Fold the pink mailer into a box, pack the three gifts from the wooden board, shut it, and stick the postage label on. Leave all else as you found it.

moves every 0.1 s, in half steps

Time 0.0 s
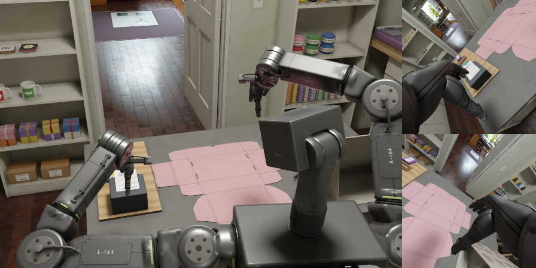C531 R543649532500600500493500600081t513490603i518589604m503590605r489590602l476588586e606611463 L451687488500600500507500400081t513510603i518411604m503410605r489410602l476412586e423668400

R504498498 L502498498
B500502500
B499507502
B498515503
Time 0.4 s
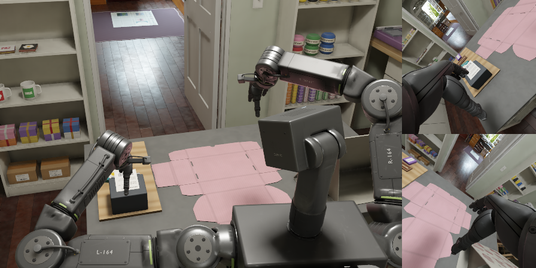C531 R541649532500600500493500600081t513490603i518589604m503590605r489590602l476588586e605611463 L449687488500600500508500400081t513510603i518411604m503410605r489410602l476412586e422669399

L498500496 B498522505
B498529506
R494500497 B497536508
R498500498 B495542509
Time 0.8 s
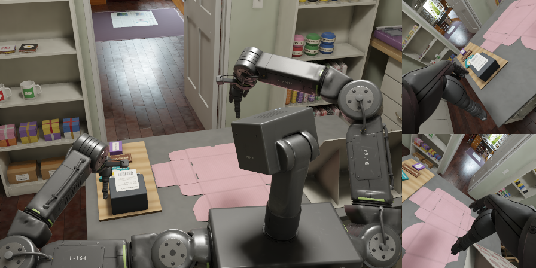C531 R524649529500600500490500600081t513490603i518589604m503590605r489590602l476588586e592611462 L433687483500600500510500400081t513510603i518411604m503410605r489410602l476412586e410669395

B495547511
B495552512
B494556512
B494559513
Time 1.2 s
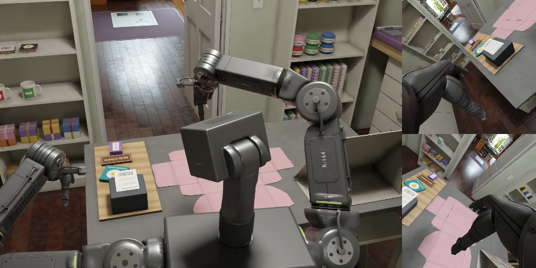C531 R497649524500600500487500599081t513490603i518589604m503590605r489590602l476588586e567611459 L407687474500600500513500401081t513510603i518411604m503410605r489410602l476412586e388669386

B494561513
B493562514
B493562514
B494562514
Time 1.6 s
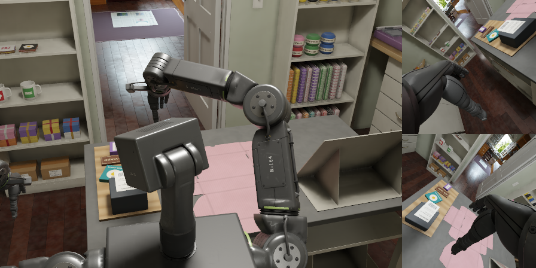C531 R465649516500600500483500599081t513490603i518589604m503590605r489590602l476588586e538611455 L377687463500600500517500401081t513510603i518411604m503410605r489410602l476412586e362669374

B494560513
B494558513
B494555512
B495551511
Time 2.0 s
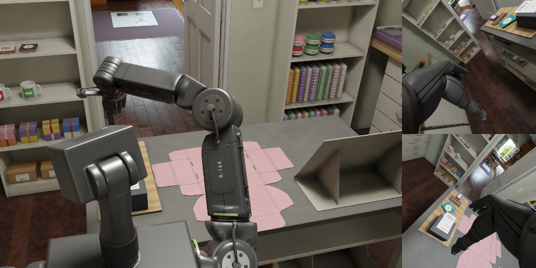C531 R435649508500600500479500598081t513490603i518589604m503590605r489590602l476588586e511611450 L350687452500600500521500402081t513510603i518411604m503410605r489410602l476412586e338668362

B495545510
B496540509
B497534508
B497527506
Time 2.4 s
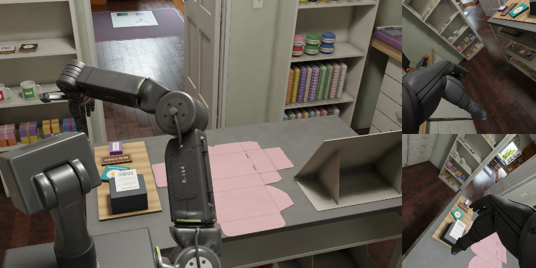C531 R416649502500600500477500597081t513490603i518589604m503590605r489590602l476588586e492611445 L333687444500600500523500403081t513510603i518411604m503410605r489410602l476412586e321668354

B498520504
B499513503
B499506501
B499504497
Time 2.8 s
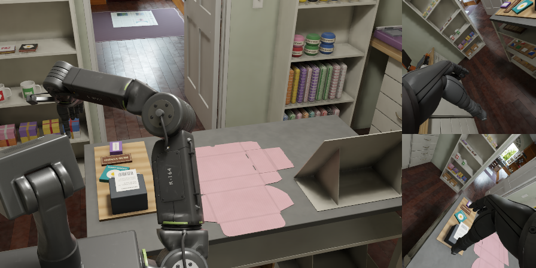C531 R411649500500600500476500597081t513490603i518589604m503590605r489590602l476588586e486611444 L328687442500600500524500403081t513510603i518411604m503410605r489410602l476412586e316668350

B500506491
B501512484
B501517478
B500523471
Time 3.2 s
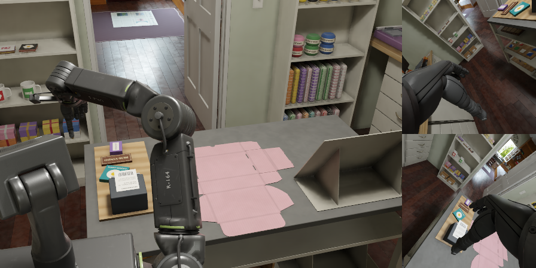C531 R413649501500600500481500598081t513490603i518589604m503590605r489590602l476588586e484611441 L327687447500600500519500402081t513510603i518411604m503410605r489410602l476412586e311669355

B501527464
B501532457
B502537452
B502541446
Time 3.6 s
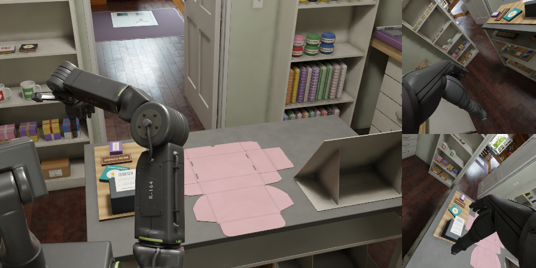C531 R418649501500600500494500600081t513490603i518589604m503590605r489590602l476588586e480611433 L325687459500600500506500400081t513510603i518411604m503410605r489410602l476412586e298669369

B502545441
B503548436
B503552432
B504555428
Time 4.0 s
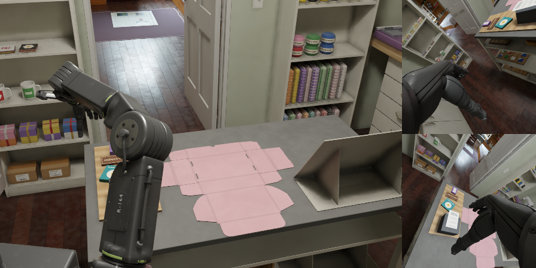C531 R424649501500600500514500599081t513490603i518589604m503590605r489590602l476588586e472611422 L325687478500600500486500401081t513510603i518411604m503410605r489410602l476412586e281668394

B504558424
B504560421
B504561419
B505563417
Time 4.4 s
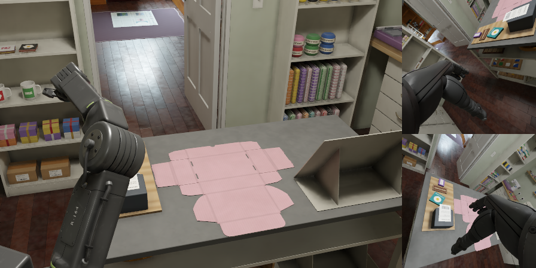C531 R431649499500600500537500593081t513490603i518589604m503590605r489590602l476588586e460611411 L329687500500600500463500407081t513510603i518411604m503410605r489410602l476412586e267668428

B505564416
B505564415
B505564415
B505564415
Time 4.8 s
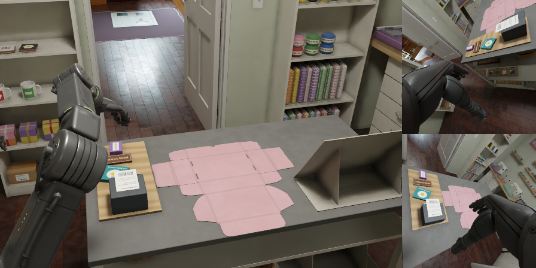C531 R439649495500600500559500580081t513490603i518589604m503590605r489590602l476588586e445611403 L340687522500600500441500420081t513510603i518411604m503410605r489410602l476412586e262668468

B505564416
B505562418
B505560421
B504559423
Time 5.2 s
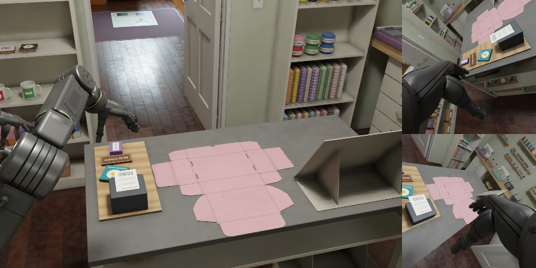C531 R445649490500600500577500564081t513490603i518589604m503590605r489590602l476588586e428611399 L356687540500600500423500436081t513510603i518411604m503410605r489410602l476412586e267668507

B503556426
B503553430
B503550434
B503547438
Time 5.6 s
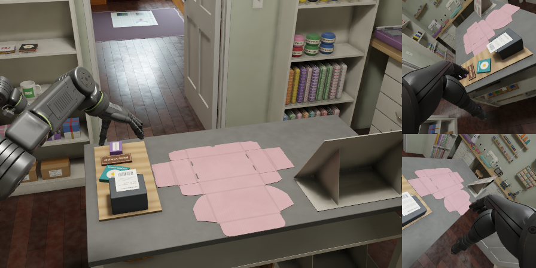C531 R449649484500600500589500546081t513490603i518589604m503590605r489590602l476588586e413611399 L372687551500600500411500454081t513510603i518411604m503410605r489410602l476412586e279668538

B503543444
B502538450
B501534455
B501529461
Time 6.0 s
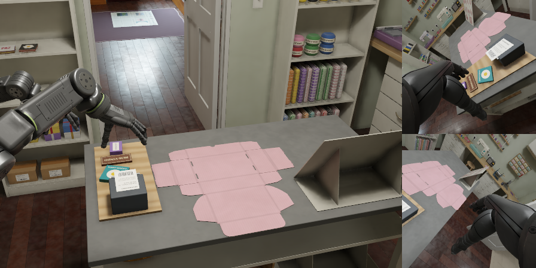C531 R451649480500600500594500533081t513490603i518589604m503590605r489590602l476588586e402611400 L385687558500600500406500467081t513510603i518411604m503410605r489410602l476412586e291668559

B501525468
B500520474
B500514481
B500509488
